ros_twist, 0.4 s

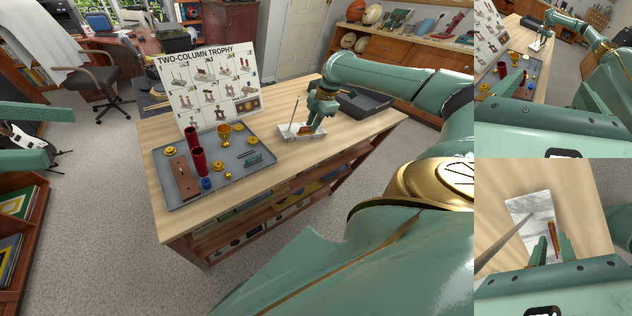R 414 -576 69, 1 0 -100, -91 41 -1, 25. L 430 58 327, -17 -92 -37, -98 12 15, 110. Camera 171 -45 455, 53 -38 -76, -58 -82 0

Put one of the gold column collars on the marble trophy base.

right_twist: {linear: {x: 0.004, y: 0.009, z: 0.131}, angular: {x: -0.11, y: -0.16, z: 0.55}}
right_gripper: {position: 0.029}
left_twist: {linear: {x: 0.000, y: 0.000, z: 0.000}, angular: {x: 0.00, y: 0.00, z: 0.00}}
left_gripper: {position: 0.110}
